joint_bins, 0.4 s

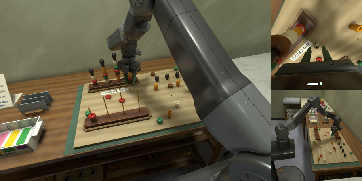R joints -16 60 56 8 68 58, 678 133 71, -10 10 -99, -71 -70 0, 37. Torso joints 472. Base. Camera 16 243 533, 77 -16 -61, -27 -96 -9

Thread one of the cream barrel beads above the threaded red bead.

128 129 128 128 127 128 85 128 128 128 128
